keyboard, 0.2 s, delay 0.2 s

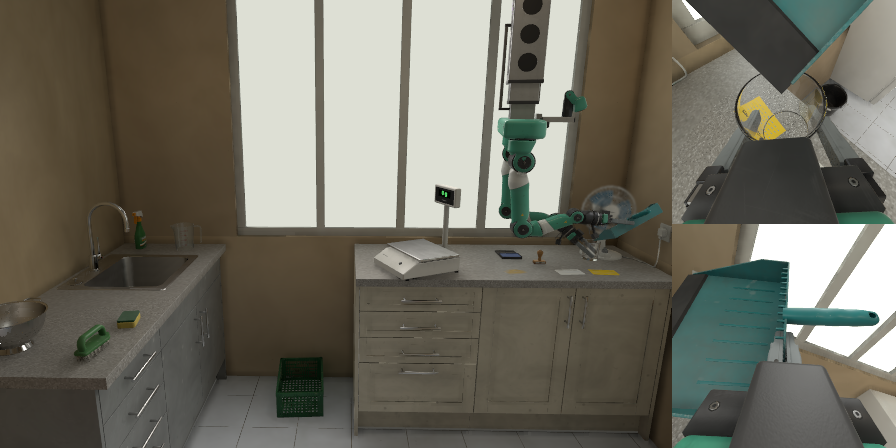R 1318 513 2119, 99 12 -9, -5 -33 -94, 3. L 1270 711 2299, 62 60 -51, -64 0 -77, 74. Base. Camera 1729, 0 24 97, 100 0 0

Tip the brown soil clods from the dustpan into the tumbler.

R> d1 r7 w7 k3 x3 L> a1 f1 x10
